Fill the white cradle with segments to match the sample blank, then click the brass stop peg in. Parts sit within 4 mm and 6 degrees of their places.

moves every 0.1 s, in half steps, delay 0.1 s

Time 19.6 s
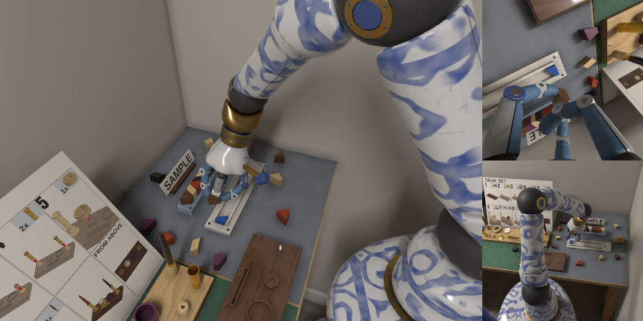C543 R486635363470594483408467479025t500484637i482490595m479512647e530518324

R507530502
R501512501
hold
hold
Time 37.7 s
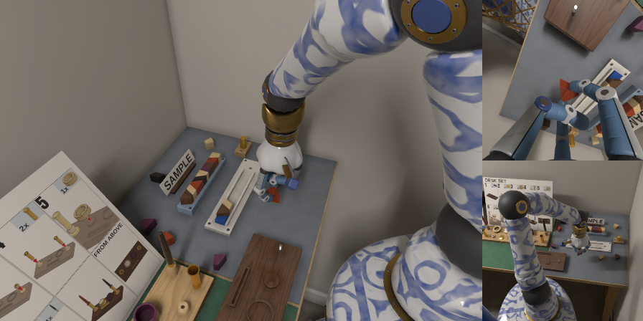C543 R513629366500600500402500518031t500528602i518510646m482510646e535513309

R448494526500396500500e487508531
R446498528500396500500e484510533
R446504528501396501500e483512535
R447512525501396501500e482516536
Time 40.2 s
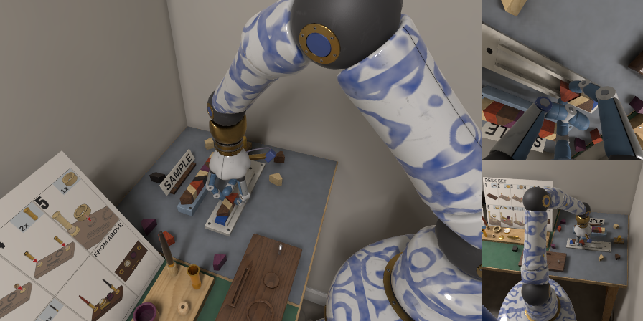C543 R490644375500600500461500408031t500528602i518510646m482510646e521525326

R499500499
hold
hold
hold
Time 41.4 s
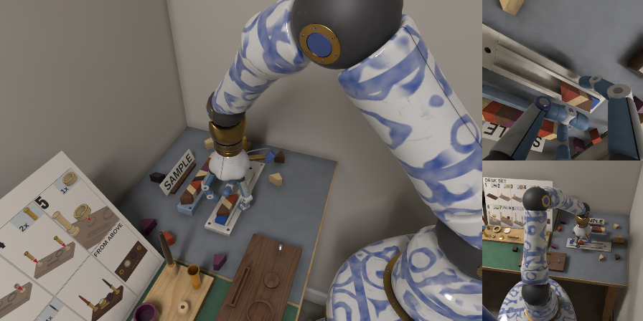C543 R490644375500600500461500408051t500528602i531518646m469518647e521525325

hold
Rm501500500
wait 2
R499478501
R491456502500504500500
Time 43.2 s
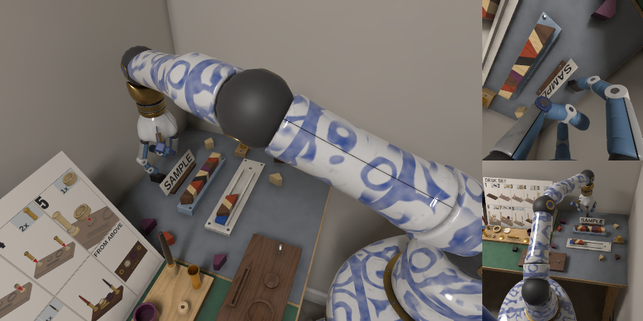C543 R445632394501600500405501531049t500528602i530517646m471517647e500561337

R483522508
hold
hold
hold
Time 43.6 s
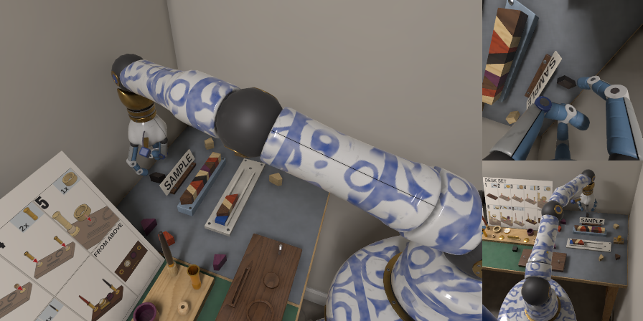C543 R442636395500600500406501534049t500528602i530517646m471517647e500564339

hold
hold
R499516501
R499532501
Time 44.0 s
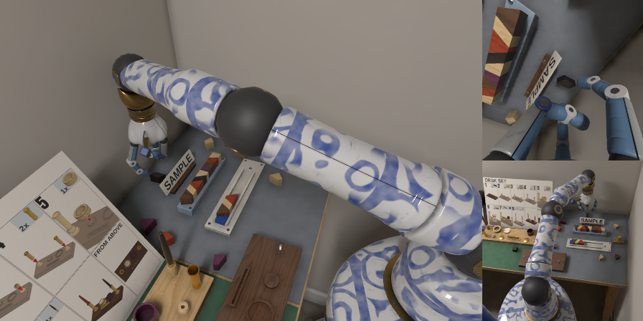C543 R442637396500600500406500534049t500528602i530517646m471517647e500565339

R499542501500498500500
R499540501
R500534500
R500524500
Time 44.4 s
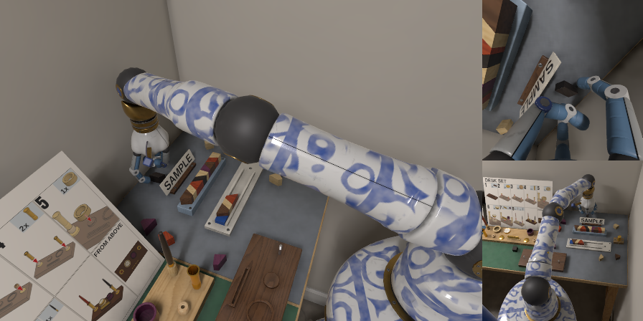C543 R442645396500600500406500533049t500528602i530517646m471517647e499569340

R500512500
hold
hold
hold
Ri492495500m508495500
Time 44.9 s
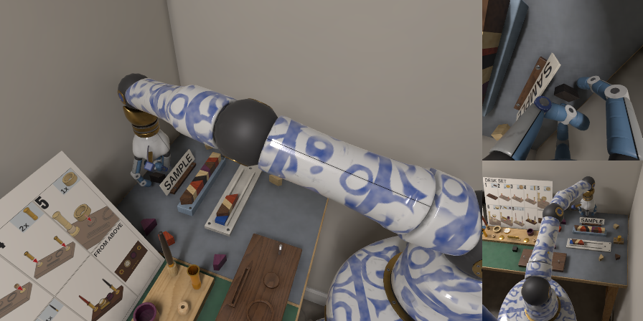C543 R442647396500600500406500533049t500528602i530517646m471517647e499569340

Ri485492501m515491500
Ri485492500m515491500
hold
hold
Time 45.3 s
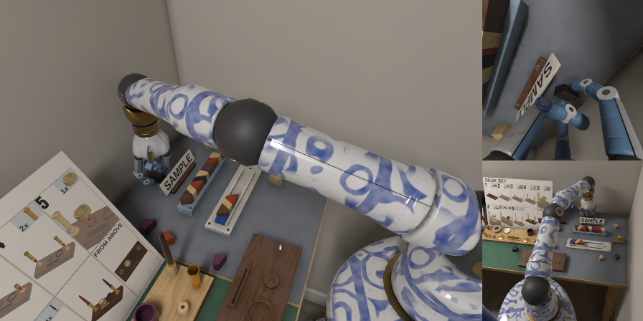C543 R442647396500600500406500533029t500528602i517510647m484509647e499569340

Ri498498500
Ri496498500m503499499
Ri495497500m504499499
Ri494497499m505499498
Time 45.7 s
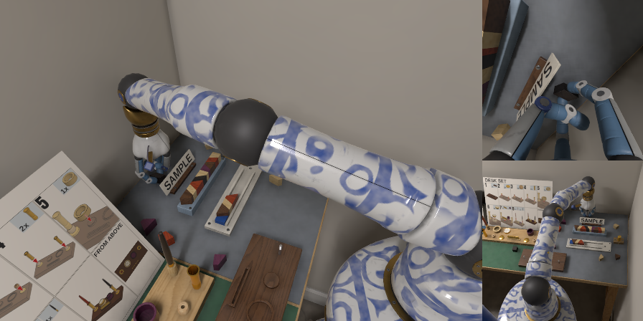C543 R442647396500600500406500533025t500528602i515508647m486508647e499569340

Ri493497498m506499498
Ri493498496m507499497
Ri493500495
R500498497
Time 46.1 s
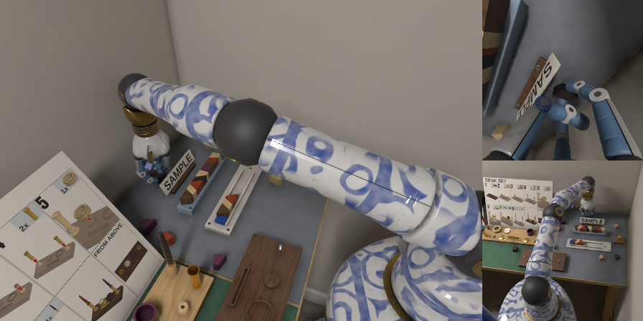C543 R442647396500600500406500533024t500528602i513506647m486507647e499569340

R495486486
R489476470
R481480447
R479492427
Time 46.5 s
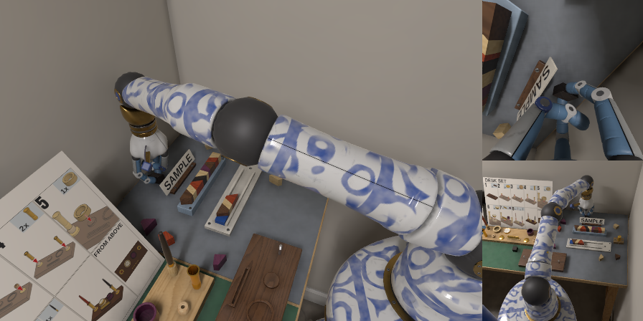C543 R441645393500600500406500533024t500528602i514507646m486507647e498567337

R489500420e487472427
R502504425
R506514451
R504520478
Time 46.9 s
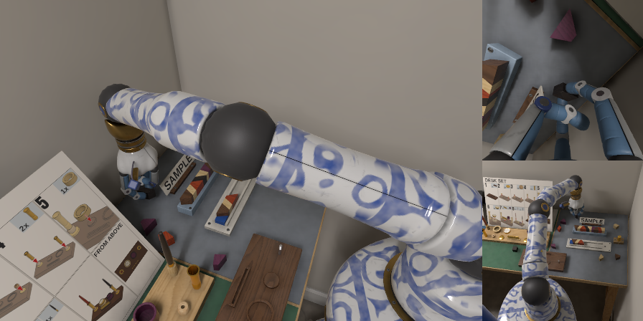C543 R438644376500600500406500533024t500528602i514507646m486507647e496560322

R502516496
hold
hold
hold
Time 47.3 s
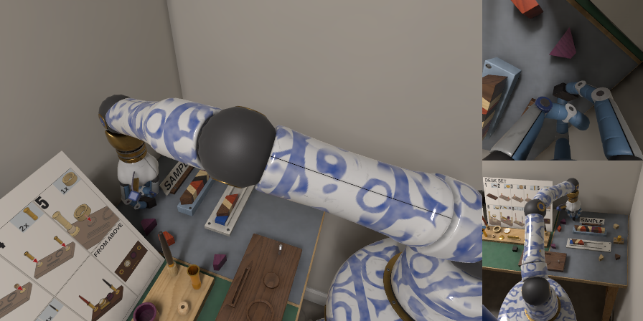C543 R439647375500600500406500533024t500528602i514507646m486507647e496561321

Ri510505500m490506500
Ri513507498m486508499
Ri512507497m488507497
Ri515509499m486508499
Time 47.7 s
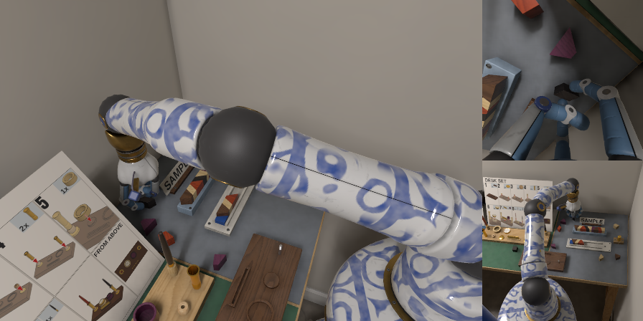C543 R439647375500600500406500533039t500528602i523512644m476514645e496561322

Ri508505502m494504501
Ri503503503m497502502
Rm501500501
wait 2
R500500503500480500500
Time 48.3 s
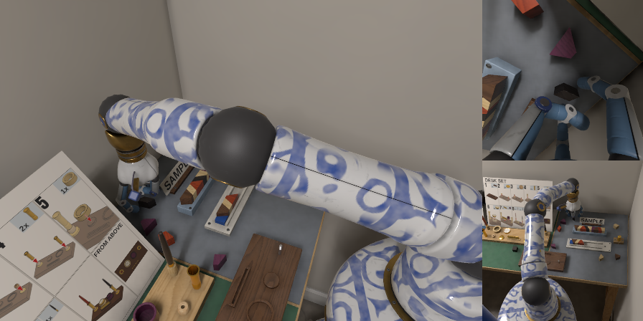C543 R439647375500600500406500533049t500528602i530517646m470517646e496561322

R500500503500456500500
R500498506501428499500
R500498506503408500500
R500498506500400500500
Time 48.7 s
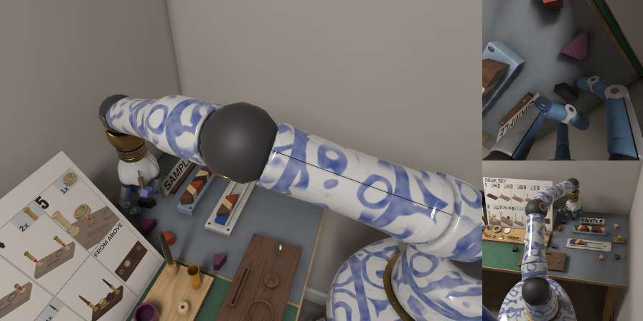C543 R439647375500600500400500504049t500528602i530517646m470517646e496560323

R501498504500400500500e505492517
R501498507500420500500
R501498504500442500500
R500498503500468500500
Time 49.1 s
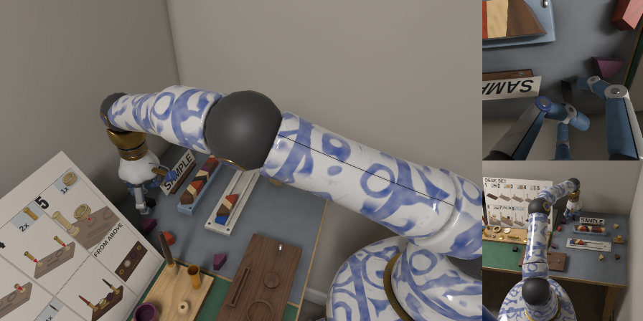C543 R439647377500600500422500437049t500528602i530517646m470517646e498558327

hold
R500500500
hold
Ri492495500m508495500
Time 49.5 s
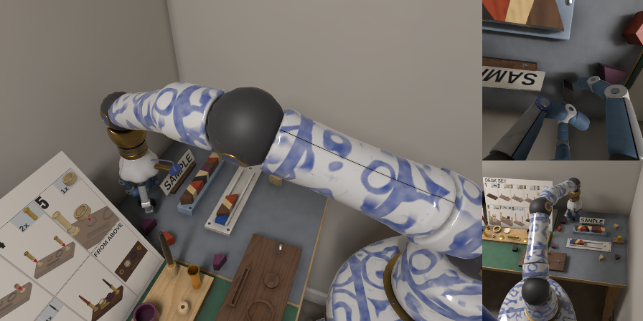C543 R439647377500600500428500430049t500528602i530517646m470517646e498558327

Ri488493500m512493500
hold
hold
Ri498499500
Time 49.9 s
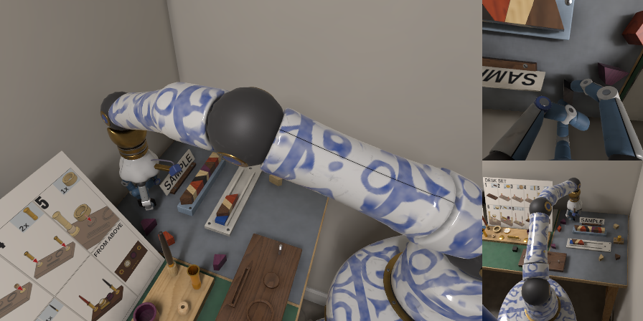C543 R439647377500600500428500431033t500528602i519511646m481511647e498558327

Ri498499500
Ri497499500m503499500
Ri496499500
Ri496499500m504499500
Ri496499500m505499499
Ri495500499
hold
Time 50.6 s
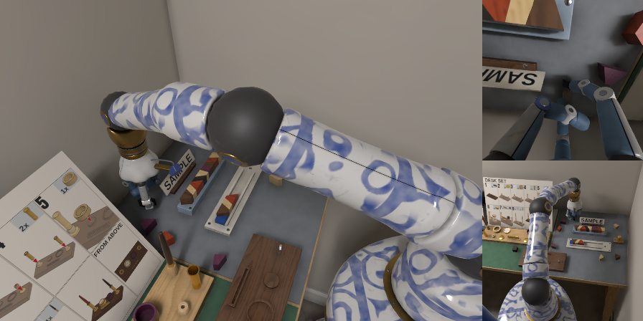C543 R439647377500600500428500431031t500528602i518510648m482510647e498558327

hold
R500480500
R501454501
R506420500500496500500
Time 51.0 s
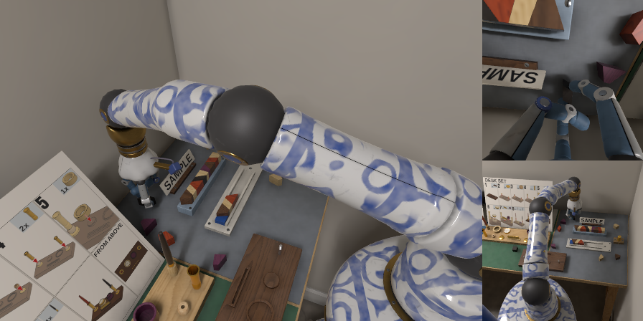C543 R439642377500600500428500431031t500528602i518510648m482510647e499556327

R517400501500490500500e522448488
R548400505500480500500e533428480
R579418509500474500500
R604450510499472499500
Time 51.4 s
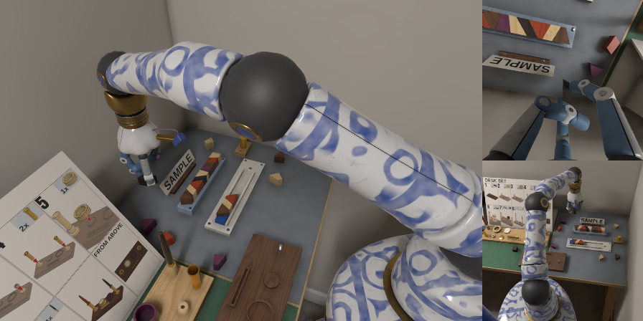C543 R448623378499600500437500422031t500528602i518510648m482510647e506541324

R618478511500472497500
R625496512500470497500
R628502512500470497500
R625516512500470497500e557450500
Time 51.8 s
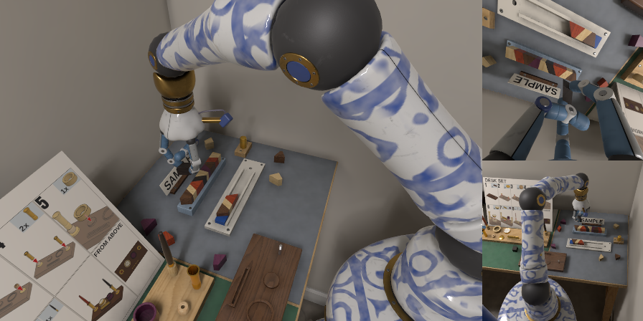C543 R473621380499600500455500411031t500528602i518510648m482510647e520525322

R616536510500472497500e544466506
R589566508501478499500e518490516
R558586507500484500500e493510525
R528580504
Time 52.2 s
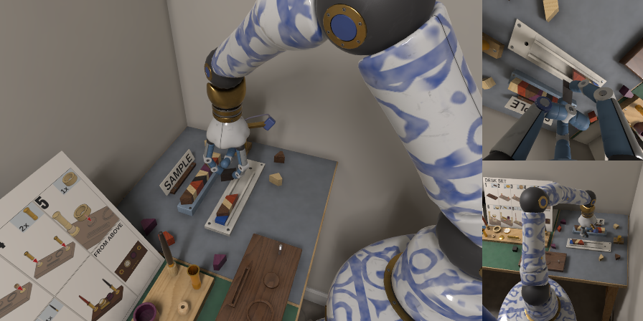C543 R492633382499600500470500405031t500528602i518510648m482510647e525522325

R511556500
R503528500501500499500
hold
hold
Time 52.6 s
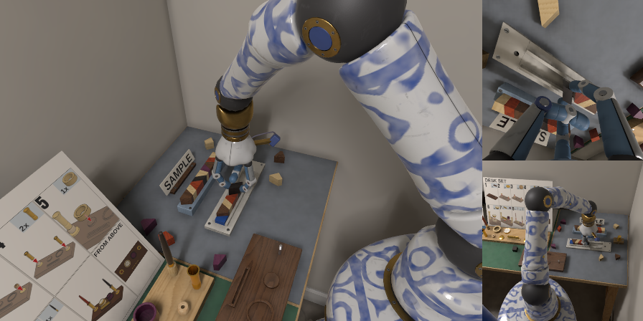C543 R493640382500600500471500404031t500528602i518510648m482510647e522524327

hold
R500500500
R497502497500504500500
R496504493500506500500
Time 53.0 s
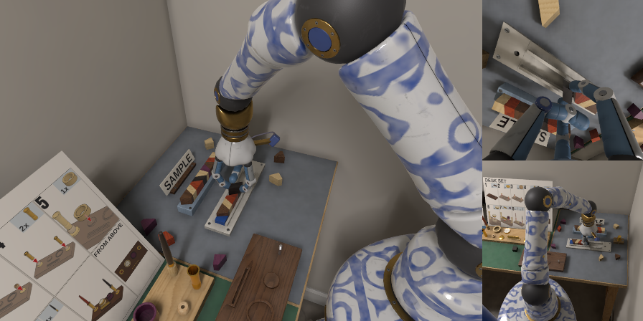C543 R493640382500600500471500404031t500528602i518510648m482510647e522524327

R495506491500506500500
R496508493
R499510496
R500510497
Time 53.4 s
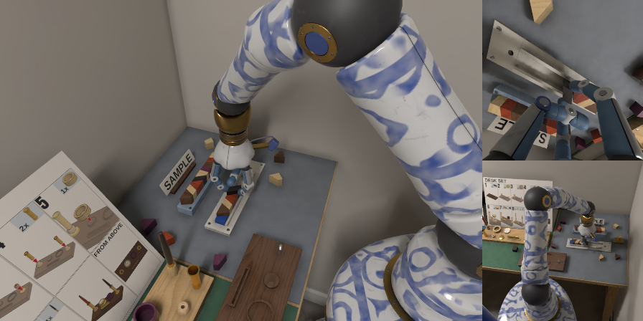C543 R492642381500600500467500405031t500528602i518510648m482510647e521525327

R500508500
R499508501
R499506499
hold
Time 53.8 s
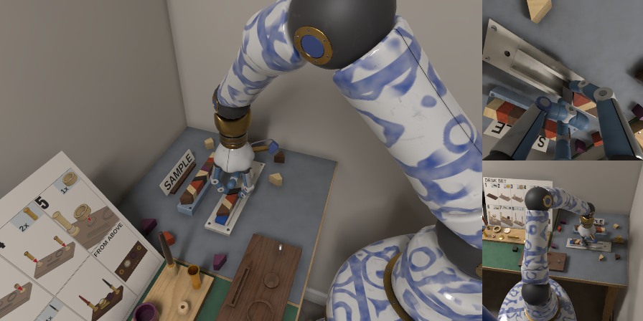C543 R492644381500600500467500405031t500528602i518510648m482510647e520526327

hold
R499500499
hold
R499500499
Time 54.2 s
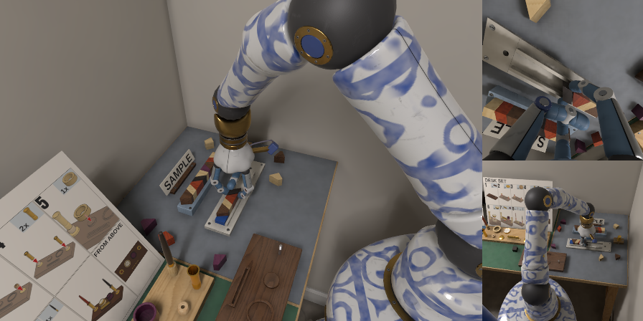C543 R492644380500600500468500405031t500528602i518510648m482510647e520526327

hold
hold
Ri511506500m489506500
Ri516509499m484509499
Rm484509499
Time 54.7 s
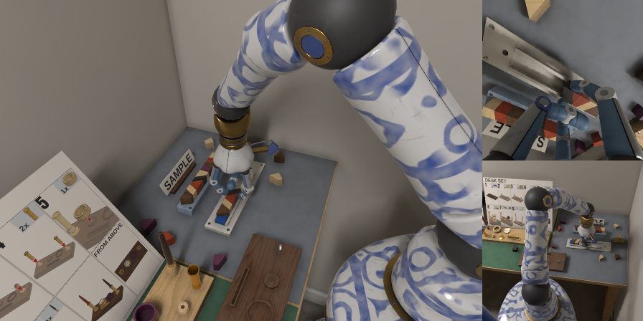C543 R492644380500600500468500405042t500528602i525514647m475514647e520526327

Rm492505499
R500500500i500501500m500501500
Ri497499500m504498500
Ri496498500
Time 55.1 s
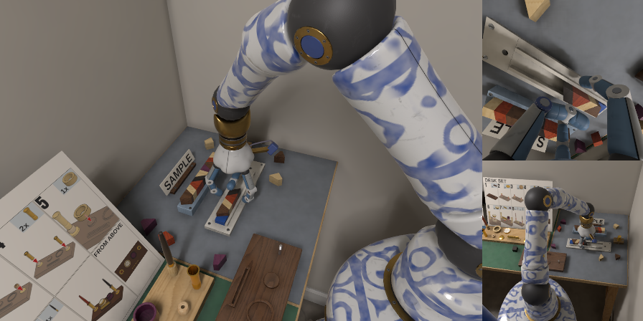C543 R492644380500600500468500405052t500528602i532518647m468518647e520526327

hold
Ri499499500
hold
hold
R504476502
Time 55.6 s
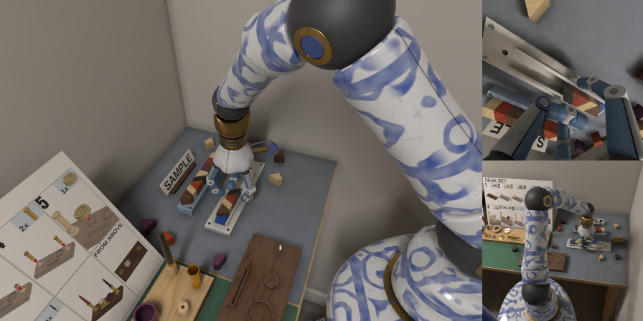C543 R492644380500600500468500405048t500528602i529517647m471517647e520526327

R511454503499504499500
R533440513500532500500
R558442525500566500500
R579460533499588501500e522482491
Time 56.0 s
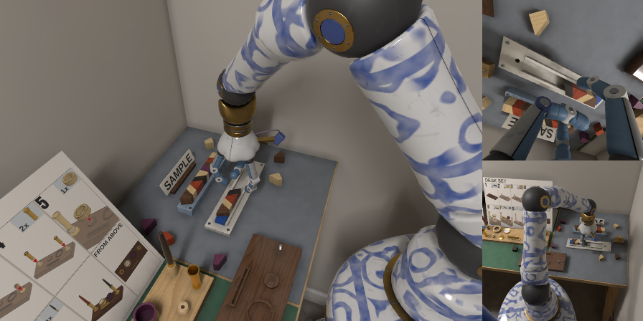C543 R498633383500600500447500415048t500528602i529517647m471517647e526520325

R588482539497594500500
R592498541499590499500
R590508539499578499500
R570520528500548500500
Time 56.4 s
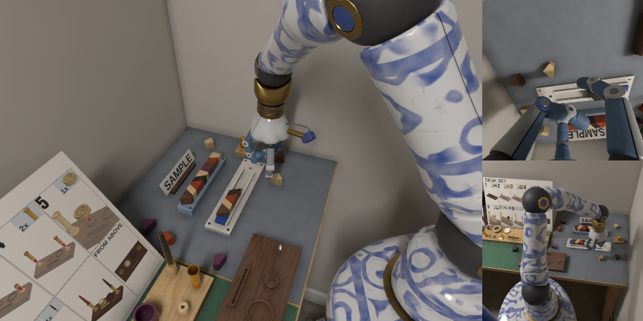C543 R517632391499600500407499463048t500528602i529517647m471517647e528519327

R545528519
R519520509
R507508502
hold
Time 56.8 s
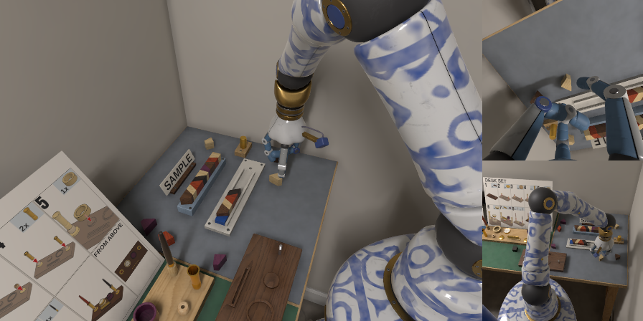C543 R523636393499600500404499471048t500528602i529517647m471517647e528521331

R500500500
R499504501
R499526501500500497500
R499548501e474528519
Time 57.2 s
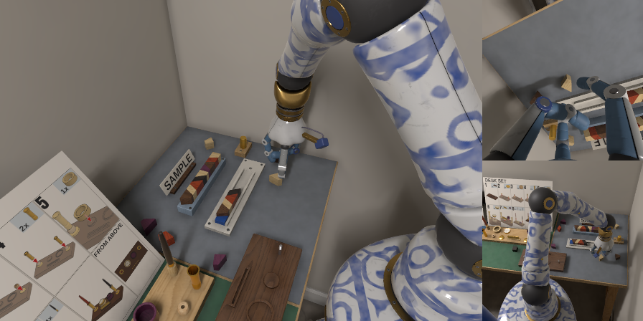C543 R523638393500600500405500470048t500528602i529517647m471517647e527522332

R499554501e475528523
R500544500e484522521
R503524500e492512512
R500508500
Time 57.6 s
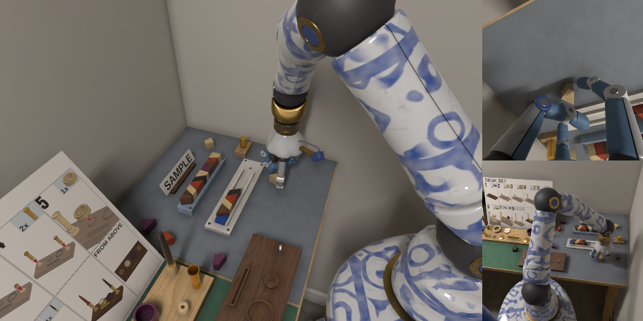C543 R523647393501600500404501470048t500528602i529517647m471517647e523527335

hold
hold
Ri492495500m508495500
Ri489493500m511493500
Ri490494500m510494500
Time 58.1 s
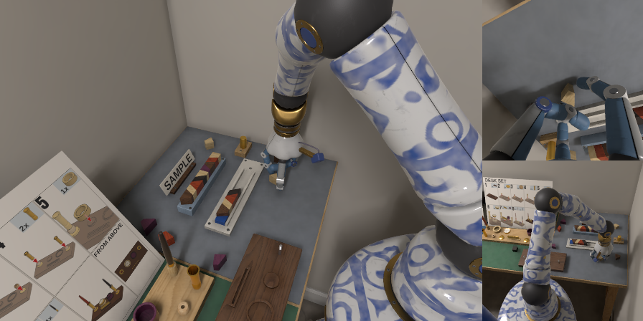C543 R522647393501600500404500470043t500528602i526515647m474515647e523527335

hold
hold
hold
Ri497500499m502499500
